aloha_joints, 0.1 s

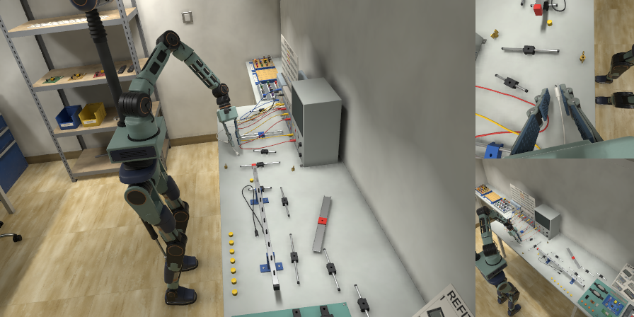R joints -65 56 -33 107 -2 35 114, 442 160 75, 17 -47 -87, -94 -33 0, 26. Torso joints 444. Base. Camera 455 -1410 994, -1 84 -55, 99 -6 -10
[-1.127, 0.976, -0.568, 1.862, -0.034, 0.603, 1.995, 0.19, 0.444, 0.000, 0.000, 0.000]

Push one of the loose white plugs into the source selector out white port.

[-1.121, 1.000, -0.560, 1.852, -0.028, 0.590, 1.997, 0.19, 0.444, 0.000, 0.000, 0.000]
